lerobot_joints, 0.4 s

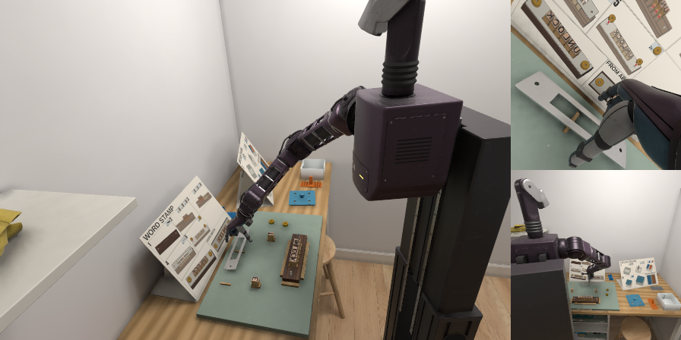R joints 38 47 -79 72 26 -35 69, 485 -292 70, -10 3 -99, 98 -19 -10, 61, tips 13 -11 103, 13 89 104, 5 37 62, -8 34 55, -18 33 50. Torso joints 888. Base. Camera 324 617 835, 6 -89 -45, -99 -1 -11
{"j1.pos": 38.1, "j2.pos": 47.4, "j3.pos": -78.9, "j4.pos": 72.3, "j5.pos": 26.2, "j6.pos": -34.8, "j7.pos": 68.8, "grip.pos": 76, "thumb_x.pos": 13.2, "thumb_y.pos": -10.7, "thumb_z.pos": 103.2, "index_x.pos": 12.7, "index_y.pos": 89.0, "index_z.pos": 103.6, "middle_x.pos": 5.0, "middle_y.pos": 36.8, "middle_z.pos": 62.3, "ring_x.pos": -8.5, "ring_y.pos": 34.1, "ring_z.pos": 55.2, "little_x.pos": -18.1, "little_y.pos": 32.9, "little_z.pos": 50.1, "t1.pos": 888.4, "forward.pos": 0.0, "left.pos": 0.0, "turn_left.pos": 0.0}

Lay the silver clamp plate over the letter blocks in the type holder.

{"j1.pos": 38.3, "j2.pos": 45.4, "j3.pos": -79.5, "j4.pos": 68.5, "j5.pos": 27.4, "j6.pos": -33.6, "j7.pos": 67.3, "grip.pos": 58, "thumb_x.pos": 13.2, "thumb_y.pos": 0.6, "thumb_z.pos": 100.8, "index_x.pos": 12.7, "index_y.pos": 78.5, "index_z.pos": 101.8, "middle_x.pos": 5.0, "middle_y.pos": 36.8, "middle_z.pos": 62.2, "ring_x.pos": -8.5, "ring_y.pos": 34.2, "ring_z.pos": 55.3, "little_x.pos": -17.8, "little_y.pos": 32.8, "little_z.pos": 50.1, "t1.pos": 888.4, "forward.pos": -0.1, "left.pos": 0.0, "turn_left.pos": 0.0}
